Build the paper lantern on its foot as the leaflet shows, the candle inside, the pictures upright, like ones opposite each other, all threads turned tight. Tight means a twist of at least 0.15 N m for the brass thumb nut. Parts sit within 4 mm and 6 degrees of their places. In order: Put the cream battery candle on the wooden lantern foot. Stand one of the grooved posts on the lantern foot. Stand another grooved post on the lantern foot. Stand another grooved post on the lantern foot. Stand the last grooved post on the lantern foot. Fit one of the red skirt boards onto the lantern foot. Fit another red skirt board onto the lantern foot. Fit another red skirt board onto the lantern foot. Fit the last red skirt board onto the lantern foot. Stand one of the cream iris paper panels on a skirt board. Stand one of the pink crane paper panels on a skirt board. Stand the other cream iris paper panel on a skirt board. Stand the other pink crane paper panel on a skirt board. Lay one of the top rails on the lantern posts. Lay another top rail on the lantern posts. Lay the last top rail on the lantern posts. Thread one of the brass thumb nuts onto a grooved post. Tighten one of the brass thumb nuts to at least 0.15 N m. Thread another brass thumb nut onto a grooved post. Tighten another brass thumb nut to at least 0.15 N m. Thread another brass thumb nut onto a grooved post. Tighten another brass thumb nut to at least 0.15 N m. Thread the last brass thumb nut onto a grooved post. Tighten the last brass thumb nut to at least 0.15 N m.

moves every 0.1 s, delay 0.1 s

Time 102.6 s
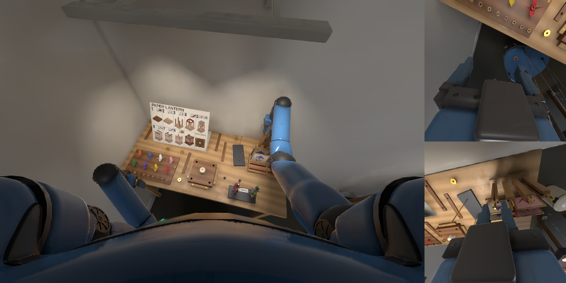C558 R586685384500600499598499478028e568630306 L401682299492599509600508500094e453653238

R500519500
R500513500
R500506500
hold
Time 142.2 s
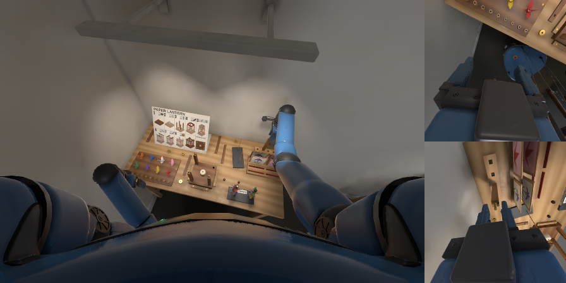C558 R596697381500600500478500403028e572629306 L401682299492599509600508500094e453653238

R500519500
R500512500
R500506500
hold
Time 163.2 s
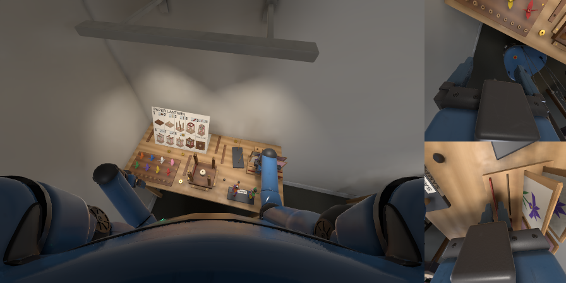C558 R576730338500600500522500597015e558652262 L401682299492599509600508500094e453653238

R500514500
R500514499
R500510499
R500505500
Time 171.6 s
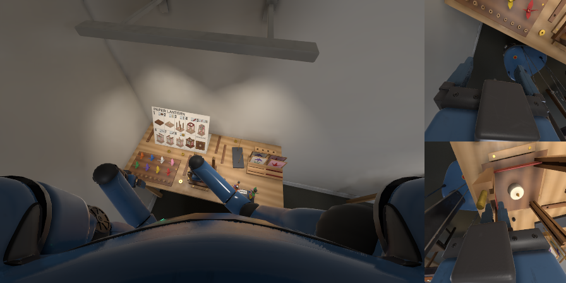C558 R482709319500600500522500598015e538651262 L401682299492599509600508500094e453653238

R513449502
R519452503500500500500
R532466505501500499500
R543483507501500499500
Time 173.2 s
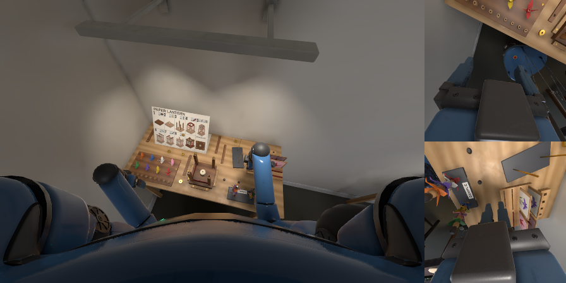C558 R559698332501600508522492597015e554654249 L401682299493599509600507500094e453653238

R553510509502500499500
R553510509502500498500
R554510509502500498500
R554510509
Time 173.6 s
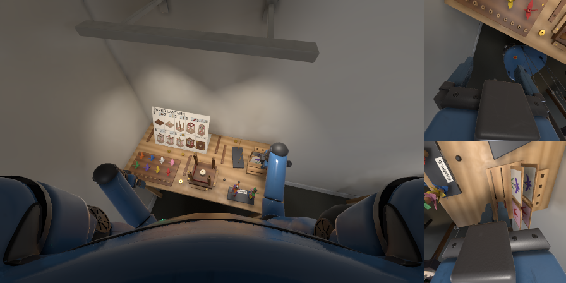C558 R582702336502599511522489597015e556654254 L401682299493599509600507500094e453653238

R553509509502500499500
R551511508502500499500
R543522507
R532533505501500499500
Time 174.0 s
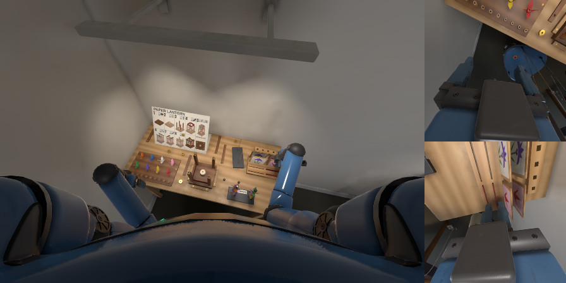C558 R603709339502599513522487597015e563652262 L401682299493599509600507500094e453653238

R517540503
R506541501
R501533500
R500522500
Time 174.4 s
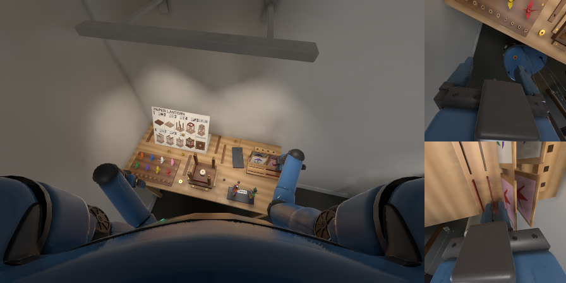C558 R608725340502599513522487597015e566651265 L401682299492599509600508500094e453653238

R500513500
R500507499
R500503500
R500502500
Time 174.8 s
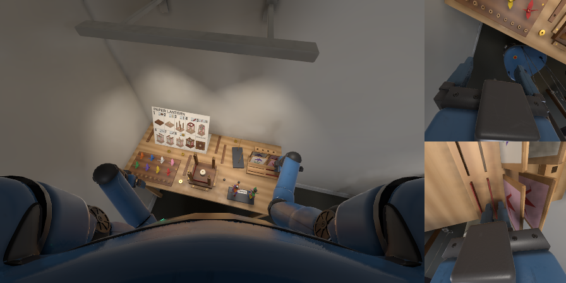C558 R608729340502599514522486597015e566651266 L401682299492599509600508500094e453653238

R500501500
hold
hold
R500507499
R500514498500501499500
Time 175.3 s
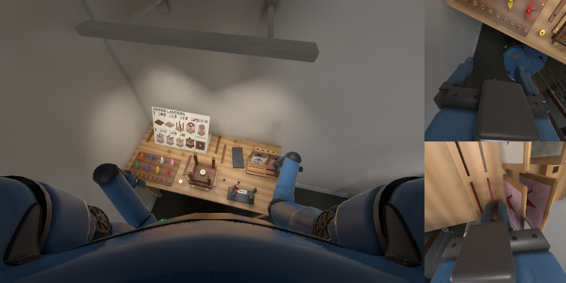C558 R608730340503599514522486597015e566651266 L401682299492599509600508500094e453653238

R500514498
R500510500
R500505500
hold
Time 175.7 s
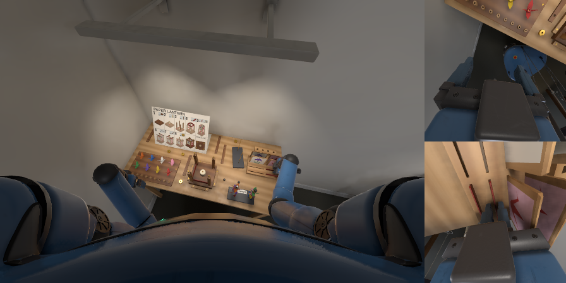C558 R608736339503599513522486596015e567651267 L401682299492599509600508500094e453653238

hold
R500500500500500500485
hold
hold
hold
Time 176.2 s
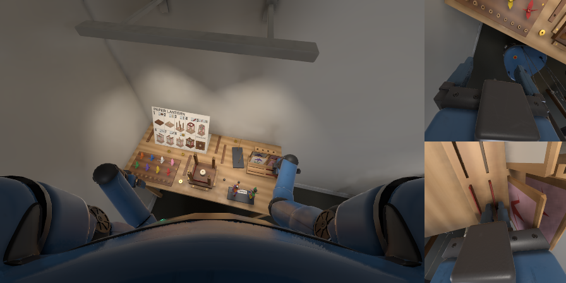C558 R608736339503599513522486596011e567651267 L401682299492599509600508500094e453653238

hold
hold
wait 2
R500495500495500501500
R500490500490500503500
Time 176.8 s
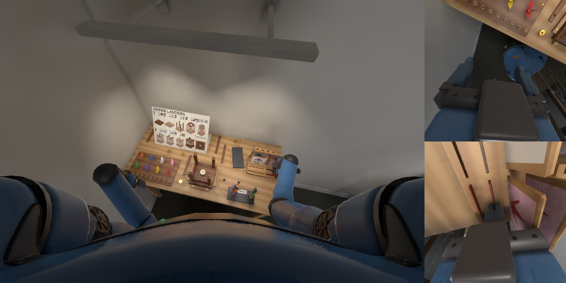C558 R608736339503599512522487597003e567650269 L401682299492599509600508500094e453653238

R499481500492500502500
R496475500
R484471500
R470469501
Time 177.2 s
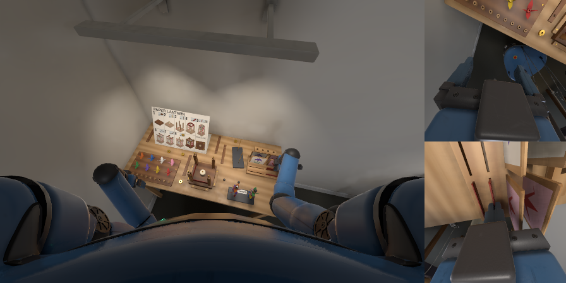C558 R606727339501600503522497597003e566650269 L401682299492599508600508500094e453653237

R459471503
R453475504499500501500
R451477504
R451477504
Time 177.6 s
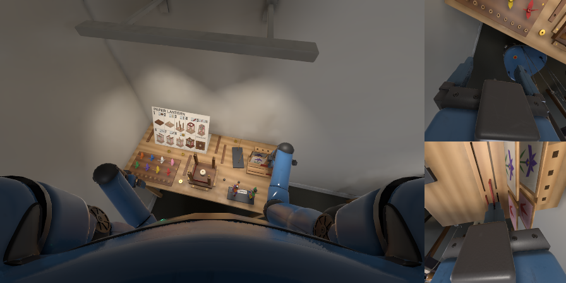C558 R588715341502600503522497597003e560652264 L401682299492599509600508500094e453653238

R451477503
R450477503499500501500
R450477503
R451477504
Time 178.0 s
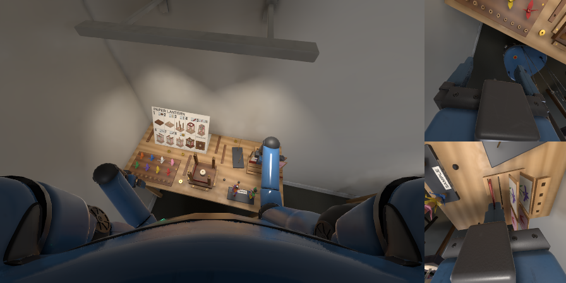C558 R567704343501600502522498597003e555653262 L401682299492599508600508500094e453653238

R451477504
R451476504
R451476504499500501500
R451477504
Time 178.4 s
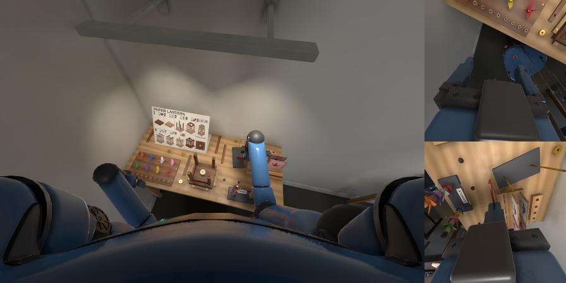C558 R545694344501600502522498597003e551652266 L401682299492599508600508500094e453653238

R451477504
R450477504
R449481504501500501500
R448485503502500502500
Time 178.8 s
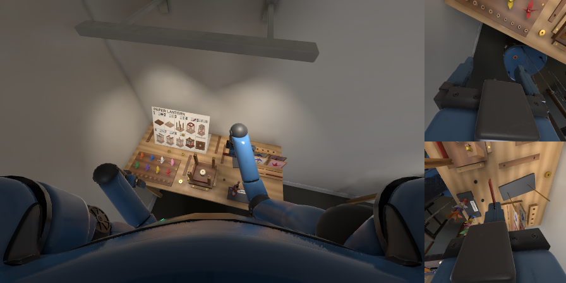C558 R524684346501600502523498597003e545650273 L401682299492599508600508500094e453653238

R447489504501500501500
R447493504499500500500
R447495504498500500500
R451498504498500500500
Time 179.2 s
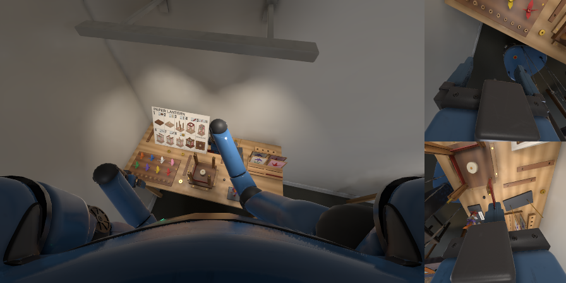C558 R500680347501600502523498597003e534645280 L401682299492599509600508500094e453653238

R466508503
R483519502
R494521500
R500517500500500501500
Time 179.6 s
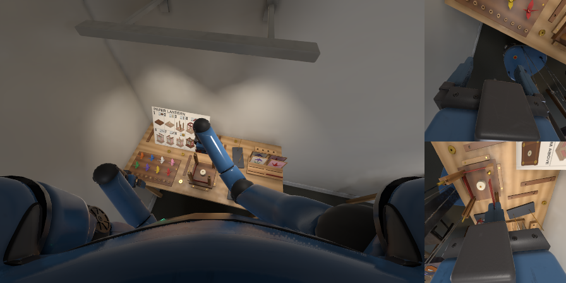C558 R488685348501600500523500597003e530643282 L401682299493599508600507500094e453653237

R501511500
R501507500
R500504500
hold
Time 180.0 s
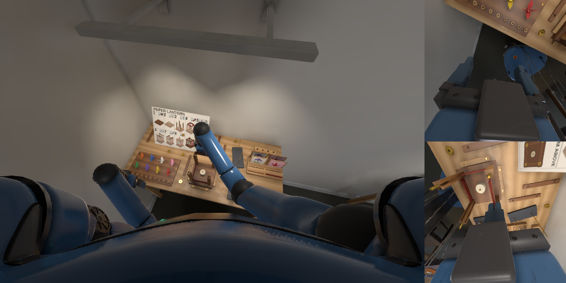C558 R488690348500600500523500597003e530643282 L401682299492599509600508500094e453653238

R500500500
hold
hold
R501502499
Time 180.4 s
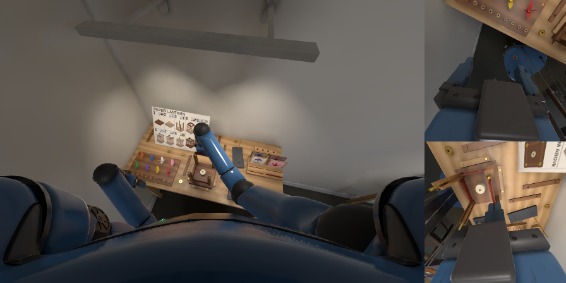C558 R488690348500600500523500597003e530643282 L401682299492599509600508500094e453653238

R501504499501500500500
R500505500
R500504500
R500505500
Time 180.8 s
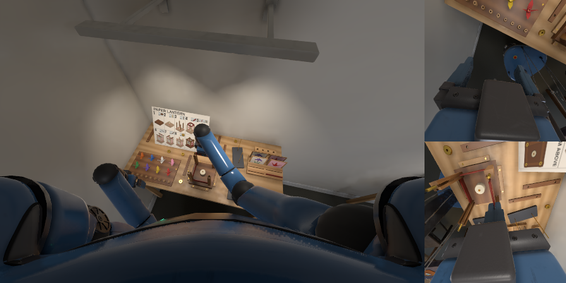C558 R488692348500600501523499597003e531644281 L401682299492599509600508500094e453653238

R500505500
hold
hold
hold
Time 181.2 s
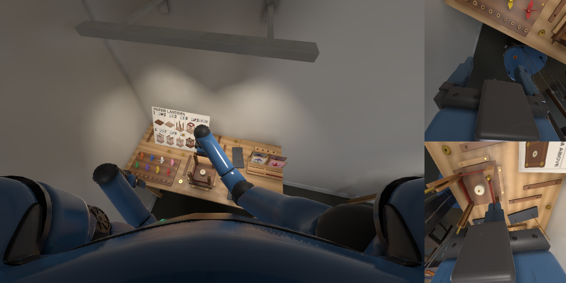C558 R488693348500600501523499597003e531644281 L401682299492599509600508500094e453653238

R500511499
R500523499
R501531500
R500534500
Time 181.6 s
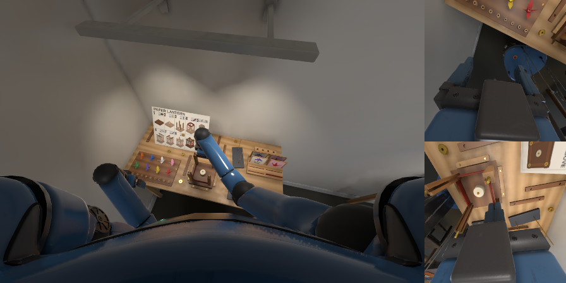C558 R488702348501600501523499597003e531644281 L401682299492599509600508500094e453653238

R500536500
R500536500
R500536500
R500535500
